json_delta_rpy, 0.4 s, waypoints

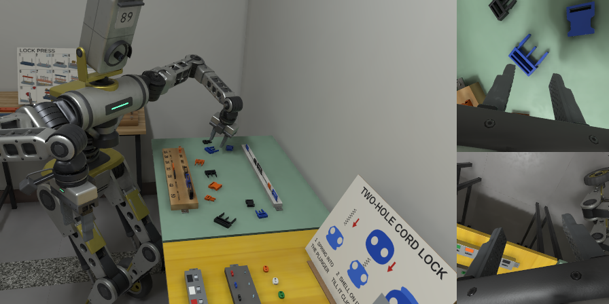R 381 -410 222, 0 0 -100, -98 17 0, 70. L 215 451 63, -37 11 -92, 93 7 -36, 44. Base. Camera 995 -867 790, -43 78 -45, 86 51 7

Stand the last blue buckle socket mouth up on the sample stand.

{"right": {"position": {"x": -0.1, "y": 0.1, "z": 0.0}, "rotation": {"roll": -0.1, "pitch": 0.1, "yaw": 0.0}}, "left": {"position": {"x": 34.5, "y": 37.8, "z": 0.2}, "rotation": {"roll": 23.7, "pitch": -16.1, "yaw": 11.3}}}
